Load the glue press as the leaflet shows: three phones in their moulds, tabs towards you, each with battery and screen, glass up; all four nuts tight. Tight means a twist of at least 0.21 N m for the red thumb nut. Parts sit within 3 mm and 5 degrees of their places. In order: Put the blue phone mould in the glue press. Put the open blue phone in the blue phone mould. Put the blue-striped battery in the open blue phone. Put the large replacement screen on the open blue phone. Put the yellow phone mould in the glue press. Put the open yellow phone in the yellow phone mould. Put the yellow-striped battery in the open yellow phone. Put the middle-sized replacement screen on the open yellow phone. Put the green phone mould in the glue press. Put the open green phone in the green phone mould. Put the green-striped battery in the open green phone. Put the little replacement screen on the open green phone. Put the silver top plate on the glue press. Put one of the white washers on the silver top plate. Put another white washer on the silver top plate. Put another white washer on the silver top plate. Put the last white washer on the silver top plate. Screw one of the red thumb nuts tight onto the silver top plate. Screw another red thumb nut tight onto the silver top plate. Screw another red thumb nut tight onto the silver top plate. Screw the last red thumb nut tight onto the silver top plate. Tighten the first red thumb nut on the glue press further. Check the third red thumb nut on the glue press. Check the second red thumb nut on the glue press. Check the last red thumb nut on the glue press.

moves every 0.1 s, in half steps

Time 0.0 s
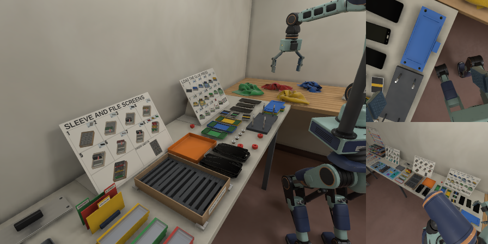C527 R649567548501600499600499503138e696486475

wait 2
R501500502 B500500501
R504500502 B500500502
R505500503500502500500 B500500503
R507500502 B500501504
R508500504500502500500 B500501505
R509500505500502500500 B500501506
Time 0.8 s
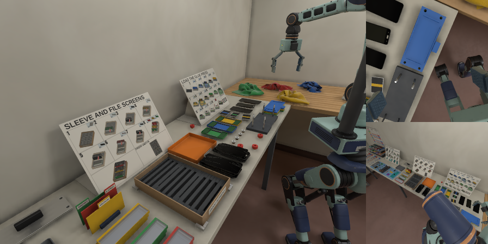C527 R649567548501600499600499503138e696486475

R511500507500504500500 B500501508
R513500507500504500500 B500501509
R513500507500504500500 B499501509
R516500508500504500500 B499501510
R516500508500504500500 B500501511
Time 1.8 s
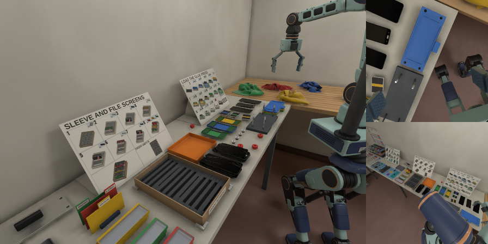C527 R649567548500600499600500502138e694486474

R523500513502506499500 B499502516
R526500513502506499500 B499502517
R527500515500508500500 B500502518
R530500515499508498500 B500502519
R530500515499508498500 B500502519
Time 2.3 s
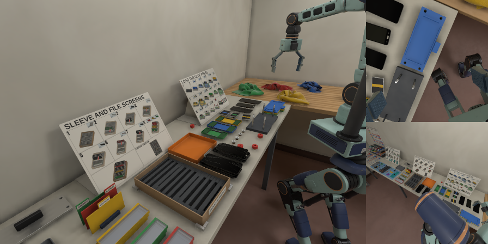C527 R649566548501600499600499502138e693486473

R528500516500508500500 B499502520
R531500516500508500500 B499502520
R532500515500508500500 B499502521
R531500516500508500500 B500503521
R531500516502508499500 B500503522
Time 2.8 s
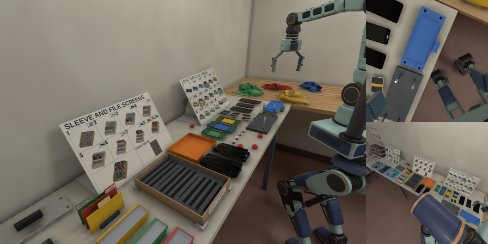C527 R649566548500600499600500502138e691486473

R532502518502508499500 B499502522
R534500517500510500500 B499502523
R536500517500510500500 B499503523
R535500518500510500500 B500503523
R535500518500510500500 B500502524
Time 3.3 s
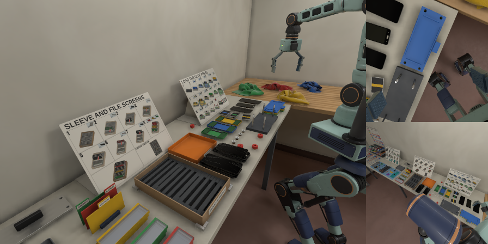C527 R649567548500600499600500502138e690486472

R536500520500510500500 B499502525
R538500519500510500500 B499503525
R536500517502510499500 B499503524
R536500520502510499500 B499503524
R536500520500508500500 B499503525
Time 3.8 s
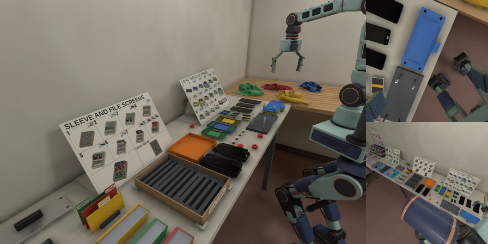C527 R649567548500600500600500502138e688486470

R538500519500508500500 B500503525
R538500519499510498500 B500502525
R538500519499510498500 B499502524
R538500519500510500500 B499503525
R536500517502510499500 B499503525
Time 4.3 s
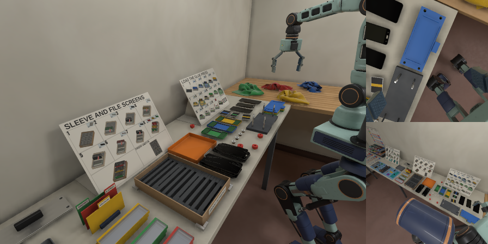C527 R650567548500600499600500503138e686486470

R535500518502510499500 B500503525
R536500520500510500500 B500503524
R535500518500510500500 B499503523
R535500518500510500500 B499502523
R535500518500510500500 B499502524
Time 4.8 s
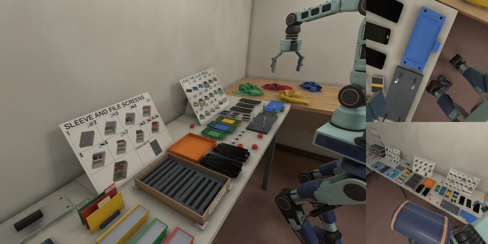C527 R649567548500600499600500502138e684486469

R533500520500508500500 B500502523
R534500517502508499500 B500503523
R534500517502508499500 B499503522
R532500515500510500500 B499503522
R531498516500510500500 B499502521
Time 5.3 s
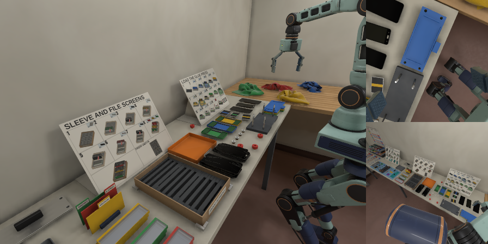C527 R649567548500600499600500503138e683486468

R531500516500508500500 B500502521
R530500515500508500500 B500502520
R530500515502508499500 B500502519
R527500515502506499500 B499502518
R527500515500506500500 B499502518
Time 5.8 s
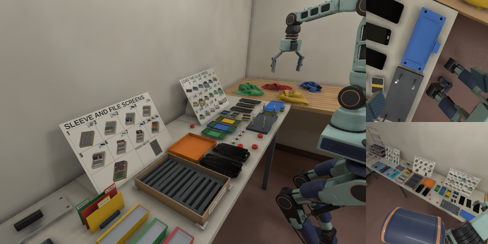C527 R649566548500600500600500503138e681487467

R526500513500508500500 B499502517
R523502513499506498500 B500502517
R523500513499506498500 B500502516
R523500513500506500500 B500502515
R523500510501506502500 B499501514
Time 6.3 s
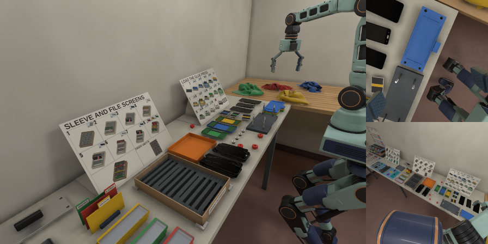C527 R649567548501600499600499503138e680487468

R517500509500504500500 B499501513
R517500509500504500500 B500501512
R516500510502506499500 B500501511
R515500509 B500501510
R513500507500504500500 B500501509
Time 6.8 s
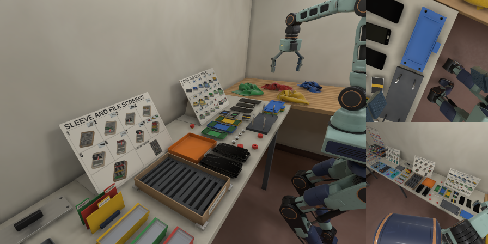C527 R649567548501600500600499503138e679487467

R512500506 B500501508
R511500504500502500500 B500501507
R509500505500502500500 B500501506
R507500505500502500500 B500501505
R505500503500502500500 B499501505
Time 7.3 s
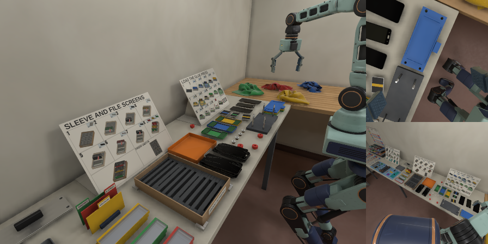C527 R649567548500600499600500503138e679487467

R506500501 B499500504
R504500502
R502500503
hold
hold
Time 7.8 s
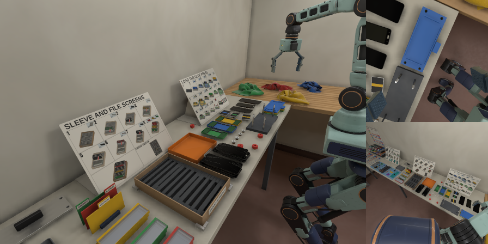C527 R649567548500600500600500503138e679487467

R501514507500510500500
R502532516500522500500
R503554526500534500500
R503570533500546500500
R504590538501554502500
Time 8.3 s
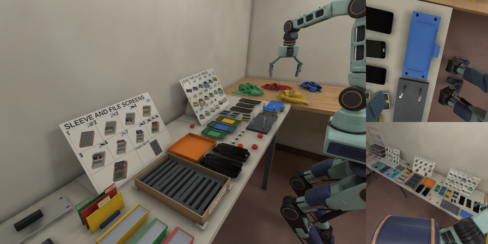C527 R650577553500600499598499478138e676488473

R505604539501556502500
R504610535503548500500
R504612528503538500488
R502602516503524500500
R502590509501512502500
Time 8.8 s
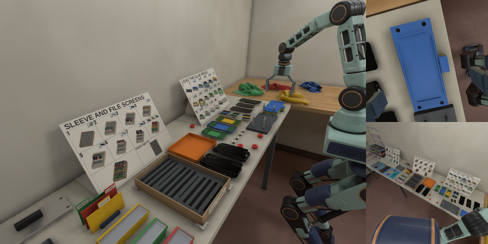C527 R651604561500600500582500443135e670494487

R498566504501504502500
R500542500
R500520500
hold
hold
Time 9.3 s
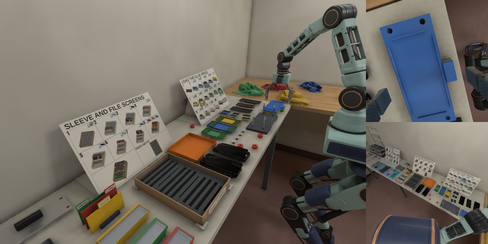C527 R651617562500600500580500440126e668496492

hold
R497514500
R497530500
R498536501
R498534501
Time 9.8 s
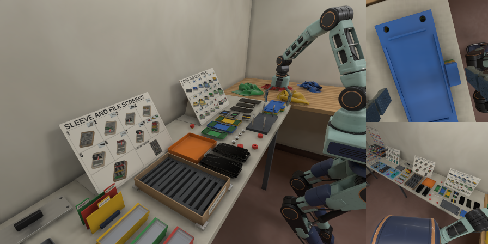C527 R651623562500600500580500440126e666498495

R500528500
R500518500
R500508500
R500502500
hold
R500500500500500500476
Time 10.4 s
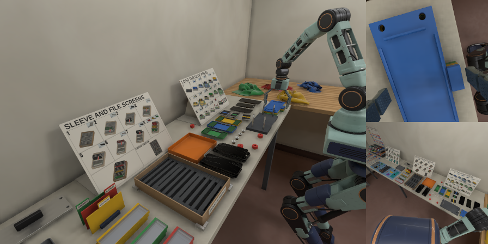C527 R650627562500600500580500440126e665499497

hold
hold
hold
hold
hold
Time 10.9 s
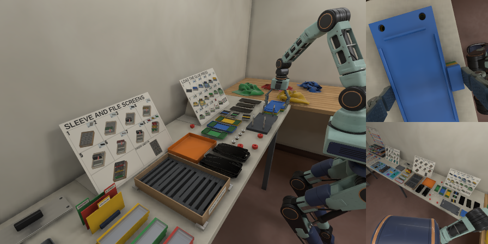C527 R651627562500600500580500440111e665500497

hold
hold
R500484500
R500462500
R500432500
R495412491
